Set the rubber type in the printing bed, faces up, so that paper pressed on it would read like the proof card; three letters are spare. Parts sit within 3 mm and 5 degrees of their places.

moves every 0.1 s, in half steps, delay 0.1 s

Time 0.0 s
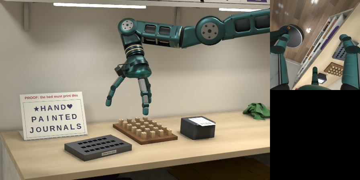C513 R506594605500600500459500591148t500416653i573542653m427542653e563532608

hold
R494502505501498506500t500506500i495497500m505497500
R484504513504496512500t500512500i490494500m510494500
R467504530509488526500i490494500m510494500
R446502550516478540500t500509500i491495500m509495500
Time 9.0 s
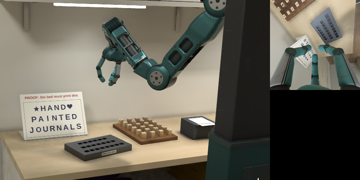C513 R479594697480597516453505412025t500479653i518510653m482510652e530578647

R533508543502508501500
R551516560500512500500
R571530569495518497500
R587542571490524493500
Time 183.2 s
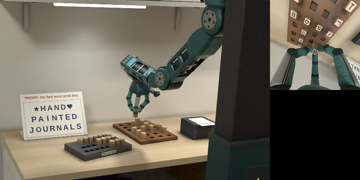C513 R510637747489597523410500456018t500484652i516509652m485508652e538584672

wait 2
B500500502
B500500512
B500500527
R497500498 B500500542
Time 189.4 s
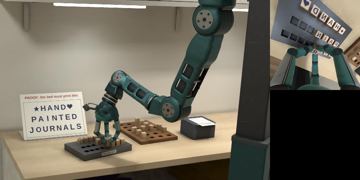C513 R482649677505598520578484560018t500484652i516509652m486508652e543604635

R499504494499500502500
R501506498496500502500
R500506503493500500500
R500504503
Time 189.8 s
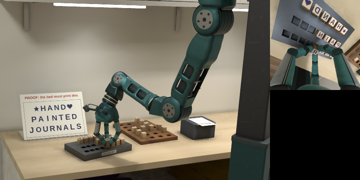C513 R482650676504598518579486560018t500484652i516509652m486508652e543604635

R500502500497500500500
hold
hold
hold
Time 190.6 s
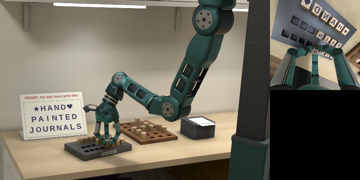C513 R482651677504599514579489561018t500484652i516509652m486508652e542604636

R501512508482500502500
R500510507486500502500t500502499i497498499m503499499
Rt500501500i499500500m501500500
Rt500499500i501500500m499500500
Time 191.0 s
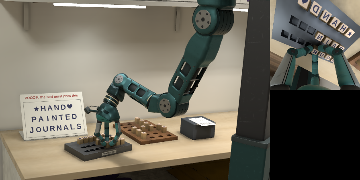C513 R482653678502600502579497562018t500484652i516509652m485508652e541602641

Rt500498500i502501500m499501500
R500502500t500497500i502501500m498501500
Rt500497500i503501500m497502500
Rt500497500i503502500
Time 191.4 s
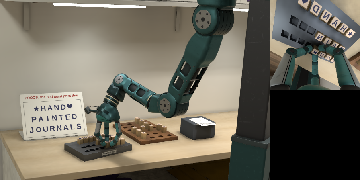C513 R482653678502600502579497562023t500481653i518510653m484509653e541602641

Rt500497500i501501500m497502500
hold
hold
hold
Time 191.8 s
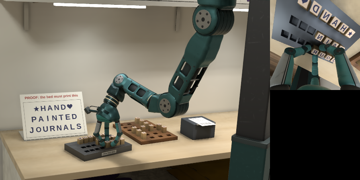C513 R482653678502600502579497562028t500478653i520511653m481511653e541602641

hold
R500492500
R500484500
R500472500
R502466504500504500500
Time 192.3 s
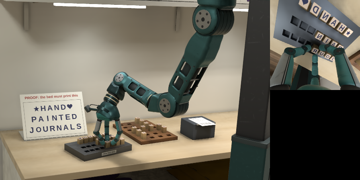C513 R482652678502600502579497562029t500478653i520511653m480511653e541602641

R516470526500520500500
R532482552500542500500
R547490579500564503500
R559494597500578503500t500501500i499500500m501500500
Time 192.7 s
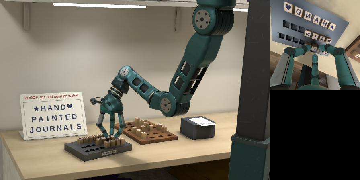C513 R486646685502600502590497543029t500478653i520511653m480511653e542602642

R567496607500586503500t500504499i495497498m505497498
R565496609502588501500t500501500i498499500m502499500
R565496609502590501500
R565496609502588501500
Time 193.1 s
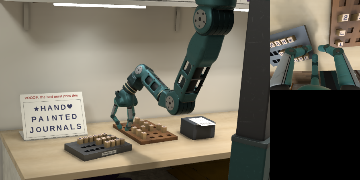C513 R500645708501600500598499482023t500480652i517510652m483510652e547601647

R567498610502588501500
R563498605502584501500
R555498589502574501500
R543500571501558498500
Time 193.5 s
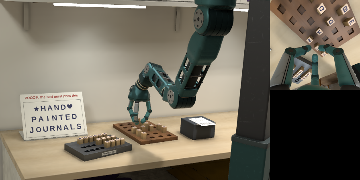C513 R514644730499600499568500427025t500479652i518510653m482510653e550598656

R525506544501536498500
R512510521501518498500
R505510506501508498500
R502508501
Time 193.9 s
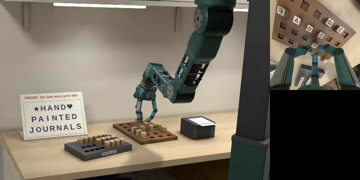C513 R519645739500600499549500413025t500479652i518510653m482510653e549594662

R500506500
hold
hold
hold
R498500499
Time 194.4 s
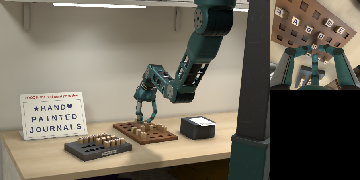C513 R519646739500600500549500413025t500479652i518510653m482510653e549594662

hold
hold
hold
R500508500
R498518499502500501500
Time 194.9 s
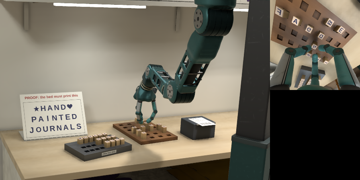C513 R519647739500600500549500413025t500479652i518510653m482510653e549594662

R498524499
R498526499
R500522500
R500518500
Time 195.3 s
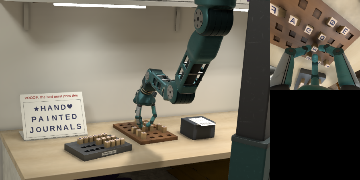C513 R518652739500600500549500413025t500479652i518510653m482510653e549595661

R500512500
R500506500
R500502500
hold
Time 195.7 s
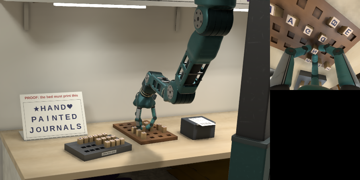C513 R518654739500600500549501413025t500479652i518510653m482510653e549595661

Rt500503500i497498500m503498500
Rt500505500i495497500m505497500
Rt500505500
Rt500503499i496498498m504498498
Rt500505497i492495495m508496495
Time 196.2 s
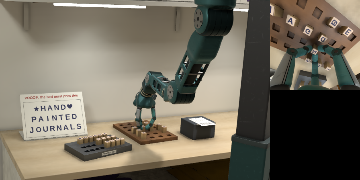C513 R518654739500600500549501413019t500482653i516509653m485509653e550595661

hold
Rt500505497
hold
Rt500505498
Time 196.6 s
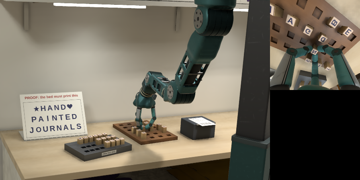C513 R518654739500600500549501413018t500483652i515508652m485508652e550595661

hold
hold
hold
hold
R498498499
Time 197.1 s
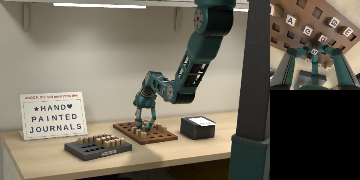C513 R518654739500600500549501413018t500483652i515508652m485508652e550595661

hold
hold
hold
R500494500
R500484500
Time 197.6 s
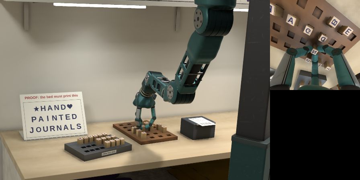C513 R518654739500600500549501413018t500483652i515508652m485508652e549595661

R500472500
R498462499
R495454494500494500500
R488452482500486500500
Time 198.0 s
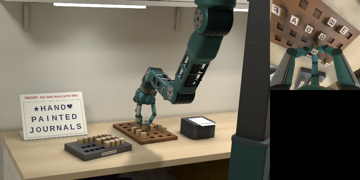C513 R518648739500600501549501413018t500483652i515508652m485508652e549595661

R473466454503466500500
R455484427506446499500
R440496404507428497500
R432496394507420497500
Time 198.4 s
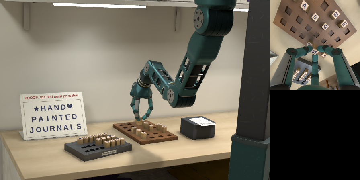C513 R513641730500600503568503427018t500483652i515508652m485508652e549598655

R430498390506416495500
R430498390506416495500
R430498390507416493500
R432498391506416492500
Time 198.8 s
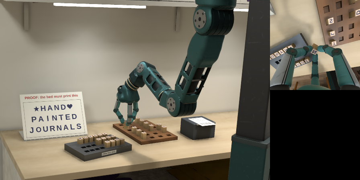C513 R498640707500600509598502478018t500483652i515508652m485508652e548603644

R432500391504416491500
R431500396504420491500
R441500410504432491500
R453500428504446491500
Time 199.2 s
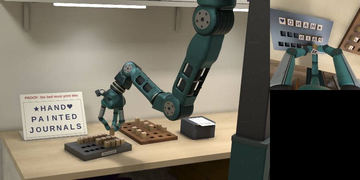C513 R484640685500599514593495537018t500483652i515508652m485508652e544603638

R470504455502464494500
R486510478501482498500
R496512492
R500510497497498500500
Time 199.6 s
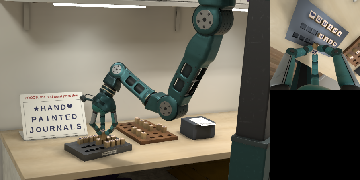C513 R477641674500599517578489562018t500483652i515508652m485508652e540603636

hold
hold
hold
R500502500
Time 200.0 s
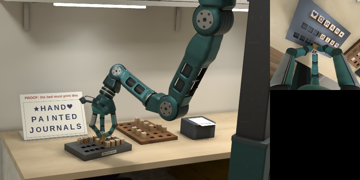C513 R477642674499599516577490563018t500483652i515508652m485508652e540603636

hold
R500500500
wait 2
R500506500503500500500
R502514501501502498500
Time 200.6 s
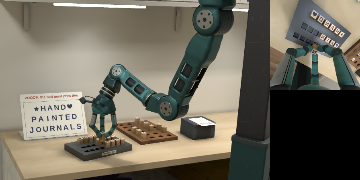C513 R477642674499599516577490563018t500483652i515508652m485508652e540603636

R503522500501502498500
R500524500
R500522500
R500518500
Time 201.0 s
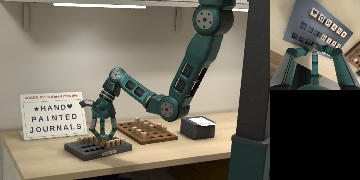C513 R477646674500599517578489562018t500483652i515508652m485508652e541603635

R500512497
R498506496
R499504494
R501504496
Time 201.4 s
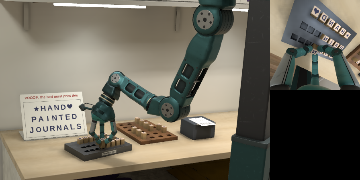C513 R477649673500599517578489562018t500483652i515508652m485508652e542604635

R501506498497500500500
R500506503493500500500
hold
R499502502497500500500
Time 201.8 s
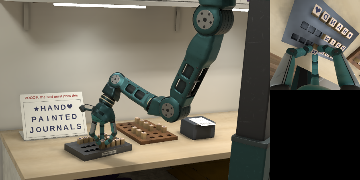C513 R477650673500599516578490562018t500483652i515508652m485508652e542604635

R500500500
hold
R500500500
R499504504492500501500
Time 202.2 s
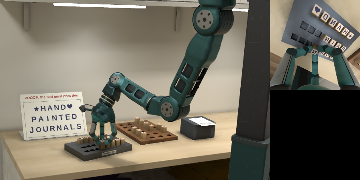C513 R477650673500599514578491562018t500483652i515508652m485508652e541603635

R501508508483500503500
R501512508482500502500
R500512507484500501500t500504498i495496497m505497498
R499508504490500500500t500501499i498499499m502499499
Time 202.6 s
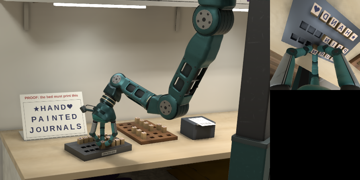C513 R477652674499600505578498563018t500483652i515508652m485508652e540602639

Rt500499500i501500500m499500500
Rt500498500i501501500m499501500
Rt500498500i502501500m498501500
Rt500497500i502501500m498501500
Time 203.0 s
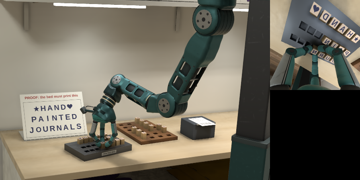C513 R477653674499600500578501563020t500481652i516509652m484509652e540601640

Ri502501500m498501500
Ri502501500m498501500
Rt500499500m498501500
hold
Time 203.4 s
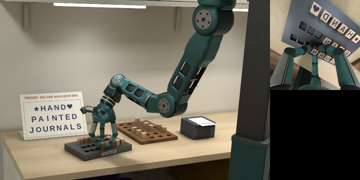C513 R477653674499600500578501563027t500478652i519511652m481511652e540601640

Ri501501500
hold
hold
R502494501
R502484501
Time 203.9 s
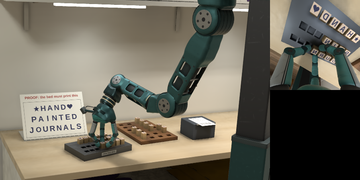C513 R477653674499600500578501563028t500478652i519511652m481511652e540601640

R500472500
R502466504500502500500
R512472525500514500500
R524482553502530501500
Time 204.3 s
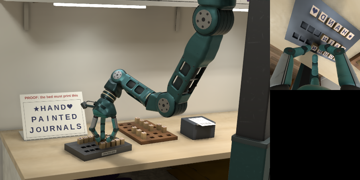C513 R478647675499600501579501561028t500478652i519511652m481511652e539601641

R536490581502546501500
R548496599502556501500t500501500i499499500m501499500
R553498610503562502500t500502500i497498499m503498499
R555498614502566504500t500501500i499499500m501499500
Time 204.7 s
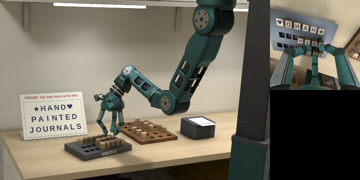C513 R486645693498600502595501530027t500478652i519511652m481511652e542601645

R552498614504566505500t500502500i497498499m503498499
R552498614505566503500t500500501i500500501m499500501
R553498613503564502500t500502499i497498499m503498499
R554498615504566505500t500499501i501501501m499501501
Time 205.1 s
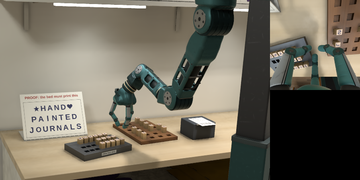C513 R497645718497600505598504482023t500480652i517510652m483510652e546598653

R554498615504566505500t500499500
R554498615504566505500
R553498613504564505500
R549498608503562507500
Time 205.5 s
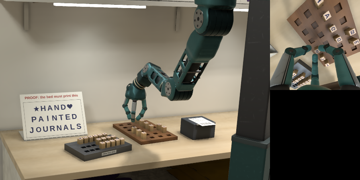C513 R509645742496600507578508438024t500479652i518510653m483510652e548592664

R542498593503552507500
R532498573504540505500
R520504545503526502500
R508510523503514500500
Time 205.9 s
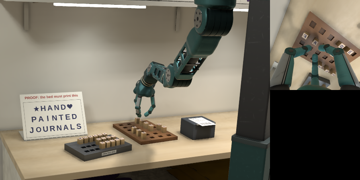C513 R517644761494599510552511415025t500479652i518510653m482510653e548582676

R503512507
R499508502
R498504499500500500500
hold
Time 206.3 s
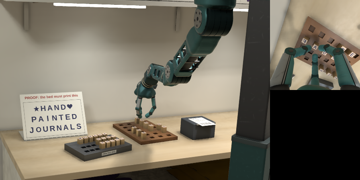C513 R518647762495599510548512413025t500479652i518510653m482510653e548579679

R500502500
hold
hold
hold
R500508500
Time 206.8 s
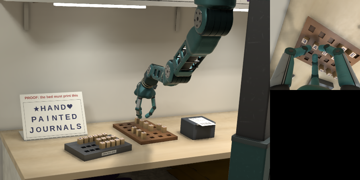C513 R518647762495599510548512413025t500479652i518510653m482510653e547579679

R500518500502500501500
R500524500
R500526500
R500524500
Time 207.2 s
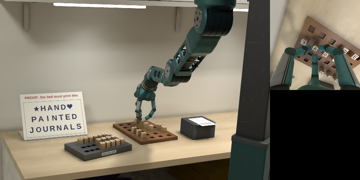C513 R518650762494599511548512413025t500479652i518510653m482510653e547578679

R500520500
R500512500
hold
hold
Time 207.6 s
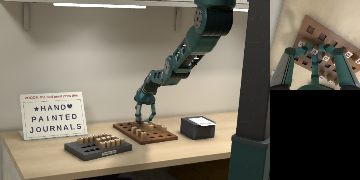C513 R518654762494599511548512413025t500479652i518510653m482510653e547575682

R500500500t500502500i497498500m503499500
Rt500505500i496497500m504498500
hold
Rt500501500i498499499m502499499
Rt500503498i494497497m506497497
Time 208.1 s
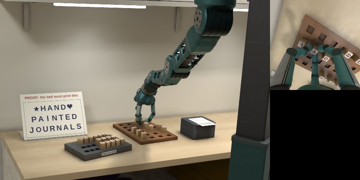C513 R518654763494599511548512413020t500482653i516509653m484509653e547575682

Rt500505497i491495495m509495495
hold
hold
R500492500i493496496
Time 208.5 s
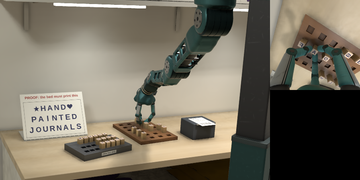C513 R518654763494599511548512413018t500482652i515508652m485509652e547575682

R500482500
R500468500
R500456497500498500500
R493452485498492499500
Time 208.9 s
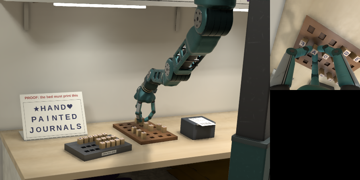C513 R518651763494599511548513413018t500483652i515508652m485508652e547578680

R486456468498484496500
R467472438496466495500
R452488408496450492500
R441496388494438491500
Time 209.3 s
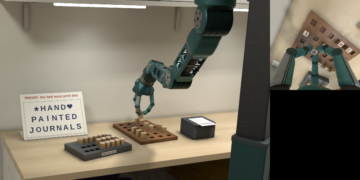C513 R515642756495599509559511420018t500483652i515508652m485508652e548585673

R437496378494434491500
R435496377493432493500
R435498377490430493500
R437498378489430495500
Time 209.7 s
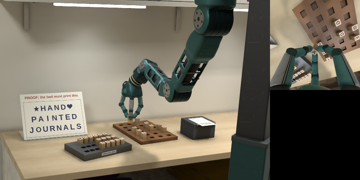C513 R504641734498600506586505450018t500483652i515508652m485508652e546594661

R437500378489432495500
R435500377488432496500
R432498377488432496500
R434498378488432499500
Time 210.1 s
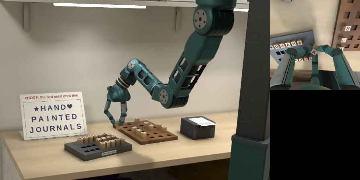C513 R489640705502600498600498504018t500483652i515508652m485508652e541597653

R437500380487434501500
R443500392487440501500
R453500411490450500500
R469506439492466501500
